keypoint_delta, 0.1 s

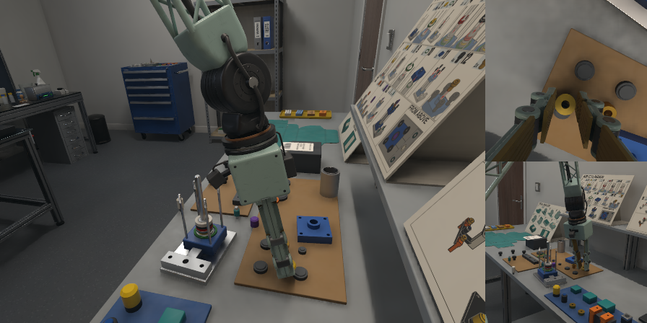R 55 398 407, 21 98 -7, -5 8 100, 31. Camera 1248, -2 42 91, 100 5 0

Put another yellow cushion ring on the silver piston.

R497486500499501510500499491
